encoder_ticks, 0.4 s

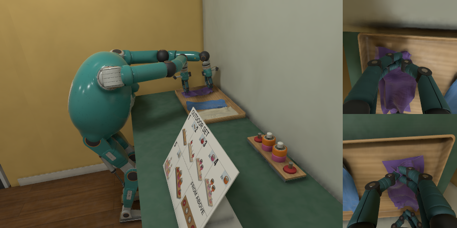R joints 111 5 -74 51 82 -83 -22, 526 167 50, 9 4 -100, -2 100 4, 0, tips 0 -8 146, 12 3 147, -12 4 147. L joints 100 35 -66 44 -106 81 -59, 709 180 51, 19 5 -98, 3 -100 -5, 0, tips 0 -1 143, 12 -2 146, -12 -10 145. Torso joints 420. Base. Camera 196 -1453 667, 11 89 -43, 98 -16 -9
3308,2107,1202,2629,2983,1102,1796,0,0,-8,146,12,3,147,-12,4,147,3186,2450,1299,2548,840,2967,1381,0,0,-1,143,12,-2,146,-12,-10,145,420,0,0,2048

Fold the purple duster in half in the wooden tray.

3322,2099,1206,2630,2982,1094,1809,1,0,6,140,12,-6,142,-12,-6,142,3186,2474,1307,2579,843,2962,1385,0,0,3,144,12,-2,145,-12,-14,146,420,0,0,2048
